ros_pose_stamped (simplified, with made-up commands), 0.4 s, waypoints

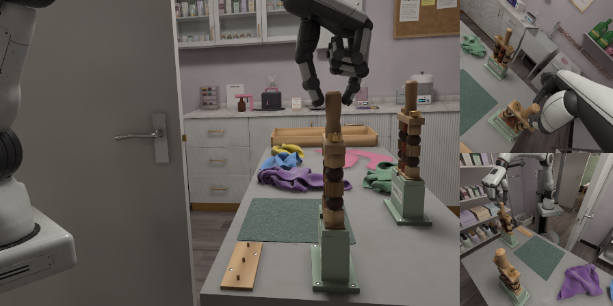R 532 -503 1139, -1 0 -100, 77 -64 -1, 16, tips 19 40 176, 22 92 178, 9 63 100, -14 59 88, -31 58 79. Base. Camera -71 -904 1187, 65 74 -20, 74 -67 -5
pose: {position: {x: 0.5323, y: -0.5030, z: 1.1389}, orientation: {x: -0.906, y: -0.424, z: 0.003, w: 0.002}}
gripper: {position: 0.0163}
thumb: {thumb_x: 0.0188, thumb_y: 0.0402, thumb_z: 0.1763}
index: {index_x: 0.0225, index_y: 0.0925, index_z: 0.1782}
middle: {middle_x: 0.0095, middle_y: 0.0630, middle_z: 0.0996}
ring: {ring_x: -0.0138, ring_y: 0.0588, ring_z: 0.0882}
little: {little_x: -0.0306, little_y: 0.0578, little_z: 0.0790}
base: {forward: 0.0000, left: 0.0000, turn_left: 0.000}

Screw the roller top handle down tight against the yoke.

pose: {position: {x: 0.5324, y: -0.5033, z: 1.1408}, orientation: {x: -0.906, y: -0.423, z: 0.002, w: 0.001}}
gripper: {position: 0.0246}
thumb: {thumb_x: 0.0212, thumb_y: 0.0342, thumb_z: 0.1763}
index: {index_x: 0.0210, index_y: 0.0987, index_z: 0.1783}
middle: {middle_x: 0.0085, middle_y: 0.0629, middle_z: 0.1037}
ring: {ring_x: -0.0138, ring_y: 0.0576, ring_z: 0.0923}
little: {little_x: -0.0307, little_y: 0.0573, little_z: 0.0820}
base: {forward: -0.0001, left: -0.0001, turn_left: 0.000}
